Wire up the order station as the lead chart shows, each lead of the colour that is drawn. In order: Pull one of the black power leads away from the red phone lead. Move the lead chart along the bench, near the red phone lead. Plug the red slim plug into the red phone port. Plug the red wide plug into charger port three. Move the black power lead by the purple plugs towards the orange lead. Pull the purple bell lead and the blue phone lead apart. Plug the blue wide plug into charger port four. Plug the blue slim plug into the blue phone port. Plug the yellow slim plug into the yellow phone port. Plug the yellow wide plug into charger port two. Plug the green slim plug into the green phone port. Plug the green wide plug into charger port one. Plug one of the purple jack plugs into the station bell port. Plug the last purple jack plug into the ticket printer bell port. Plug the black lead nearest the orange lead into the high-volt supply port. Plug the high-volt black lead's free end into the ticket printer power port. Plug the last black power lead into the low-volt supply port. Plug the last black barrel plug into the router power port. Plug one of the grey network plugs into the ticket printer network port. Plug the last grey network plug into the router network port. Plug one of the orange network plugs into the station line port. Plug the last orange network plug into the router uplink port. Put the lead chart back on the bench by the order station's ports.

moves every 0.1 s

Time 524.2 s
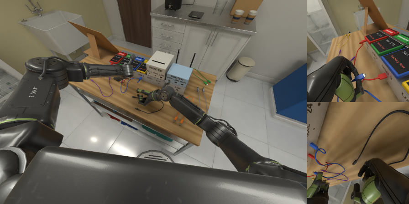C556 R470628350406500533500600500009t517529606i518564608m507543574r490540566l479539560e569607281 L445630390511592538593505463001t519466606i519444608m507455563r490457556l478458551e411557315 E507557

hold
hold
hold
L499499494
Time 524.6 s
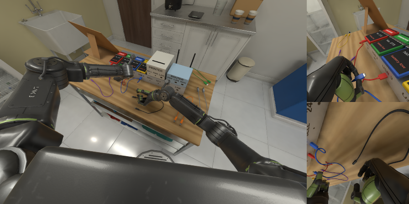C556 R470627350406500533500600500009t517529606i518564608m507543574r490540566l479539560e569607282 L445630390511592539593505462001t519466606i519444608m507455563r490457556l478458551e412557315 E507557

L497498490
L496498489499501500500
L497498492497502500500
L499498497494503500500
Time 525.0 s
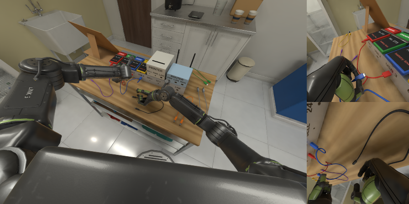C556 R470627350406500533500600500009t517529606i518564608m507543574r490540566l479539560e569607282 L444630386511592537592504461001t519466606i519444608m507455563r490457556l478458551e408556314 E507557

L500497501492504501500
L501497502493504501500
L501498501495503500500
L501498500
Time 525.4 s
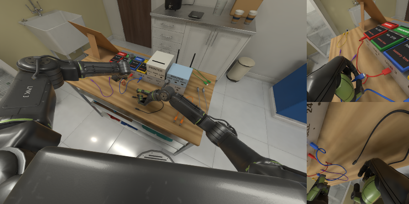C556 R470627350406500533500600500009t517529606i518564608m507543574r490540566l479539560e569607281 L443630387513596526590501456001t519466606i519444608m507455563r490457556l478458551e408555314 E507557

hold
hold
hold
L504498506501500500500
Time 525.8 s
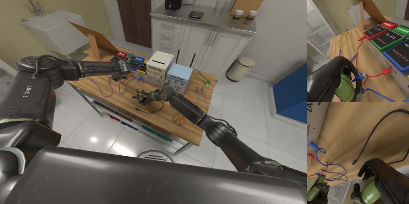C556 R470627350406500533500600500009t517529606i518564608m507543574r490540566l479539560e569607282 L444630387513596526590500456001t519466606i519444608m507455563r490457556l478458551e409555314 E507557

L508498514e514500506
L511498519502501500500e520501509
L511497521502501499500
L510497518501501499500
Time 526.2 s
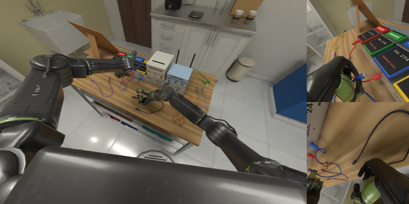C556 R470628350406500533500600500009t517529606i518564608m507543574r490540566l479539560e569607281 L448630396514595528589500455001t519466606i519444608m507455563r490457556l478458551e415555317 E507557

L508497514
L506498511
L506498509501500500500
L506498508
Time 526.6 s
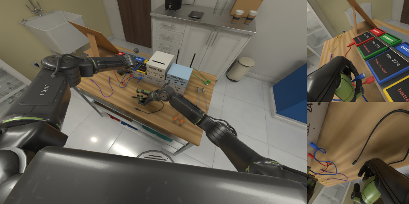C556 R470628350406500533500600500009t517529606i518564608m507543574r490540566l479539560e569607281 L450629402514595528589500454001t519466606i519444608m507455563r490457556l478458551e421557319 E507557

L505498507
L503498504
Lt501479486
hold
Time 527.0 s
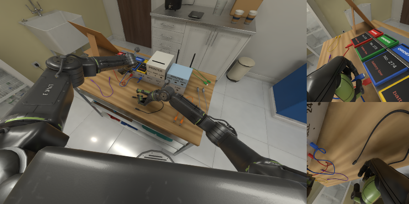C556 R470628350406500533500600500009t517529606i518564608m507543574r490540566l479539560e569607281 L451629403514595528589500454001t519465606i519444608m507455563r490457556l478458551e423558319 E507557

hold
hold
hold
L501499500
L501499502
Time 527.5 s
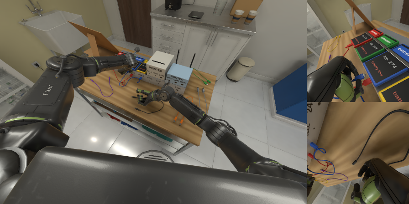C556 R470628350406500533500600500009t517529606i518564608m507543574r490540566l479539560e569607281 L451629404514595529589500454001t518465606i519444608m507455563r490457556l478458551e423558319 E507557

L502498502
L502498501
hold
L501498500
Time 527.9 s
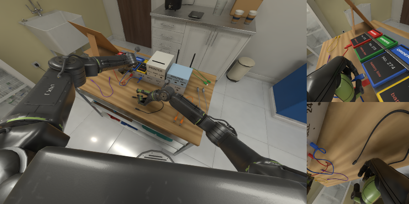C556 R470628350406500533500600500009t517529606i518564608m507543574r490540566l479539560e569607281 L451629405514595529589500454001t518465606i519444608m507455563r490457556l478458551e425558320 E507557

L501498500
L502498500
L501498501
hold
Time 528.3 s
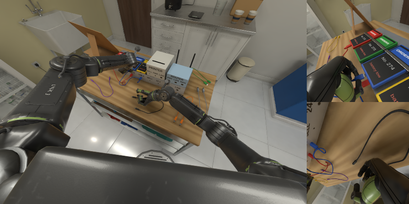C556 R470628350406500533500600500009t517529606i518564608m507543574r490540566l479539560e569607281 L451629406514595528589500454001t517465606i519444608m507455563r490457556l478458551e425558320 E507557

L502499500
L503500499
L503498499
L503496499
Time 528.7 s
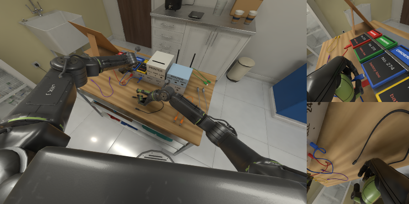C556 R470628350406500533500600500009t517529606i518564608m507543574r490540566l479539560e569607282 L452629406514595529589500454001t517465606i519444608m507455563r490457556l478458551e426558320 E507557

L502496500
L502497501
hold
L504498501
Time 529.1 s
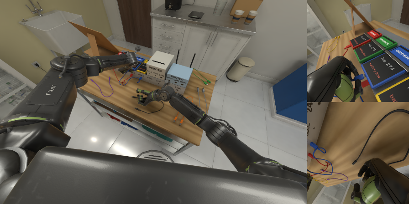C556 R470628350406500533500600500009t517529606i518564608m507543574r490540566l479539560e569607282 L452629406514595528589500454001t517465606i519444608m507455563r490457556l478458551e426558320 E507557

hold
hold
hold
L503498501501497499500
